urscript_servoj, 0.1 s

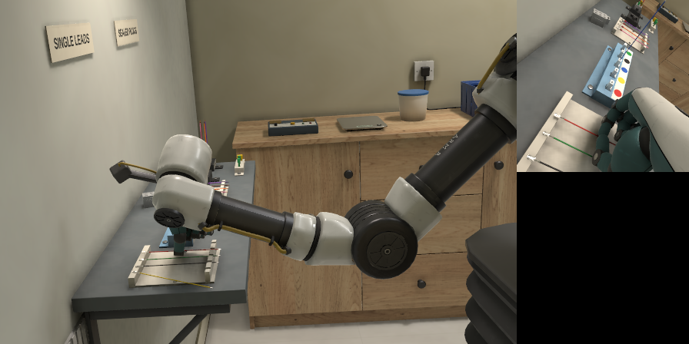R joints 46 0 73 -40 -105 86, 580 -337 864, 15 -2 -99, -11 -99 0, 0, tips 18 40 106, 20 51 108, 7 43 67, -10 40 59, -21 39 54. Torso joints 276. Base. Camera 486 580 1267, -5 -96 -28, -99 8 -7
servoj([0.7946, -0.0050, 1.2689, -0.6910, -1.8364, 1.5008])
rq_move(255)
set_thumb([0.018, 0.040, 0.106])
set_index([0.020, 0.051, 0.108])
set_middle([0.007, 0.043, 0.067])
set_ring([-0.010, 0.040, 0.059])
set_little([-0.021, 0.039, 0.054])
set_torso([0.276])
set_base([0.000, 0.000, 0.0000])

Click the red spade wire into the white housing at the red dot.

servoj([0.7987, 0.0250, 1.3218, -0.6209, -1.8244, 1.3635])
set_thumb([0.018, 0.044, 0.104])
set_index([0.020, 0.048, 0.106])
set_middle([0.007, 0.043, 0.065])
set_little([-0.021, 0.040, 0.053])
set_base([0.000, 0.000, 0.0002])
